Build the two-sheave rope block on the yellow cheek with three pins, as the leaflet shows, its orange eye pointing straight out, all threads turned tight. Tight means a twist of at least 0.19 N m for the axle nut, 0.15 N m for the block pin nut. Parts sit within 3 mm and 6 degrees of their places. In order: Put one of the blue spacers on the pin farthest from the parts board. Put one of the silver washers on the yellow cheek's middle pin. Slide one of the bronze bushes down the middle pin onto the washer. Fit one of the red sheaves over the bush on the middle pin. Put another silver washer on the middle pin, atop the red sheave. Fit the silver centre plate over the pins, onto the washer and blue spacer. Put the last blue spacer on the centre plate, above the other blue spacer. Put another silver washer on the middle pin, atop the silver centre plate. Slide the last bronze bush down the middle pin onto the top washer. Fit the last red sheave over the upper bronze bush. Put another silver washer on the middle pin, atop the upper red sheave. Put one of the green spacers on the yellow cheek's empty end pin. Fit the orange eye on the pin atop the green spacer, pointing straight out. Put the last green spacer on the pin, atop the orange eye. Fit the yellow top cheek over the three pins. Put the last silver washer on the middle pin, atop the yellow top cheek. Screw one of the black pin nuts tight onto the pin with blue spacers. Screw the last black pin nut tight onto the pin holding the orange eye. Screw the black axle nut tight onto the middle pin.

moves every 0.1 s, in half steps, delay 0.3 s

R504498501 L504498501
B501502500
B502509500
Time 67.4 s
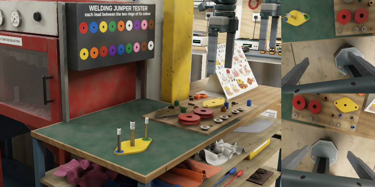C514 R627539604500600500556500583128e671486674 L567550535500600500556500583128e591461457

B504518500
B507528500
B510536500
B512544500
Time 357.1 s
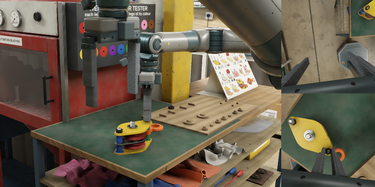C514 R507597541500600500520500598018e573531596 L488549434500600500556500583128e517477354

R504498503500638500500
R504498503500638500500
R504498503498638500500
R504498503498640500500
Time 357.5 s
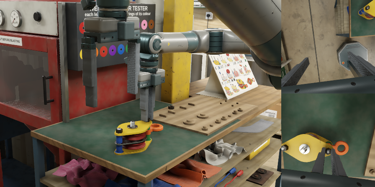C514 R507597541500600500573500568018e573531596 L488549434500600500556500583128e517477354

R504498503498640500500
R504498503500640500500
R504500503500640500500
R506500503500640500500
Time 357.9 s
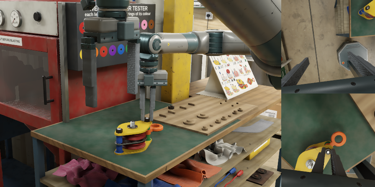C514 R507597541500600499599500489018e573533596 L488549434500600500556500583128e517477354

R506500503500640498500
R506500503500638498500
R506500501500638498500
R506500501500638498500
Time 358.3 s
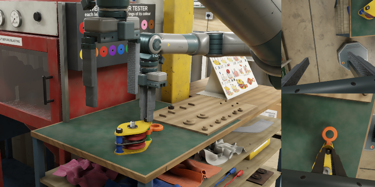C514 R507597541500600499564500423018e573535596 L488549434500600500556500583128e517476354

R506500501498640498500
R506500501498640500500
R506500501498640500500
R506500501498640500500
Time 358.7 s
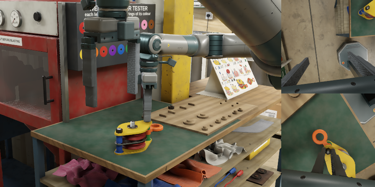C514 R507597541500600500493500400018e573536595 L488549434500600500556500583128e517477354

R506500501498638498500
R506500501498638498500
R506500499498638498500
R506500499498636500500
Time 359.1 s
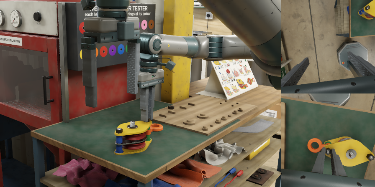C514 R507597541499600500425499434018e573539595 L488549434500600500556500583128e517477354

R504500499500618500500
R504500499500594500500
R504500499500560500500
hold
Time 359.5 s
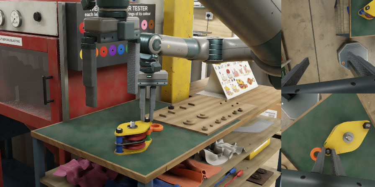C514 R507597541500600500400500501018e573541595 L488549434500600500556500583128e517477354

hold
hold
R504500501
hold
